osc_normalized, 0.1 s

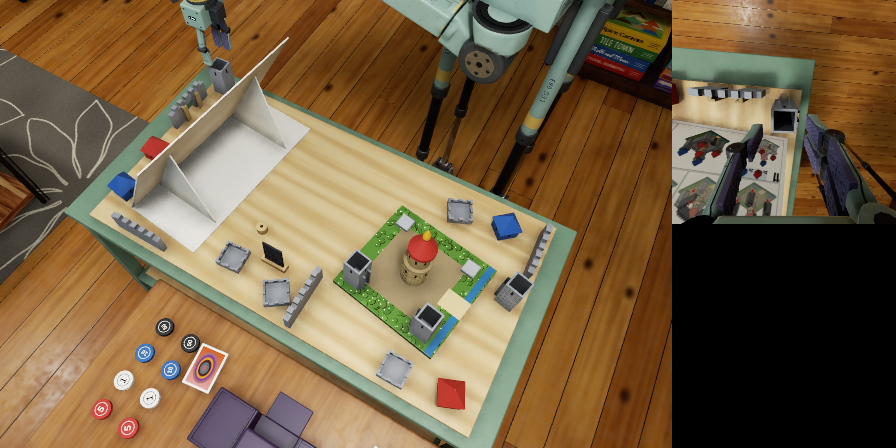R 563 -545 142, 0 0 -100, -98 -20 0, 53. Base. Camera 1126 257 985, -38 -29 -88, -61 79 0

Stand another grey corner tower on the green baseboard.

[0.000, 0.000, -0.031, 0.000, 0.000, 0.000, 0.11, 0.000, 0.000, 0.000]
